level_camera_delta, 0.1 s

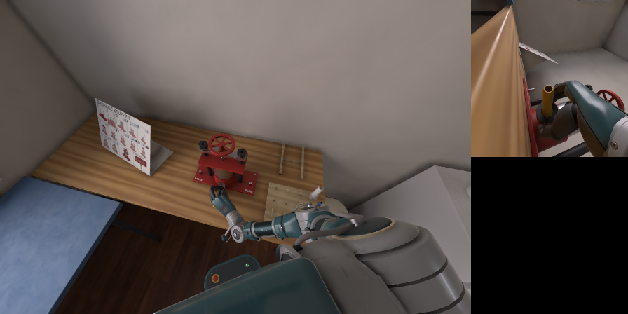R -80 796 328, -9 44 89, -79 -58 21, 57, tips 14 11 124, 24 82 126, 7 83 126, -10 41 58, -22 41 53. Base. Camera 838, 0 83 56, 100 0 0

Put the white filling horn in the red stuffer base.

R500500500500500500501t501500500i500501500m499500499r500499505l501499504 B500500500
